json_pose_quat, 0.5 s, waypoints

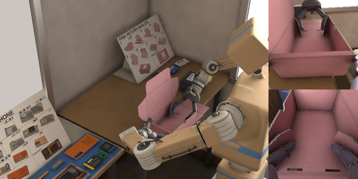R 395 -96 836, 5 82 -57, 100 -6 0, 71, tips 0 -44 146, 0 43 147. L 405 88 858, -6 -93 -37, -100 6 0, 126, tips 0 78 142, 0 -85 139. Base. Camera -374 1376 2135, 48 -67 -57, -81 -59 0
{"right": {"position": [0.395, -0.096, 0.836], "rotation": [0.319, -0.645, -0.608, -0.336], "gripper": 0.071, "thumb": [0.000, -0.044, 0.146], "index": [0.000, 0.043, 0.147]}, "left": {"position": [0.405, 0.088, 0.858], "rotation": [0.409, 0.568, -0.603, 0.383], "gripper": 0.126, "thumb": [0.000, 0.078, 0.142], "index": [0.000, -0.085, 0.139]}, "base": [0.000, 0.000, 0.000]}

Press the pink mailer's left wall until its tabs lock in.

{"right": {"position": [0.392, -0.140, 0.841], "rotation": [0.318, -0.645, -0.607, -0.337], "gripper": 0.073, "thumb": [0.000, -0.045, 0.147], "index": [0.000, 0.044, 0.147]}, "left": {"position": [0.405, 0.087, 0.858], "rotation": [0.409, 0.567, -0.604, 0.384], "thumb": [0.000, 0.061, 0.148], "index": [0.000, -0.057, 0.149]}}
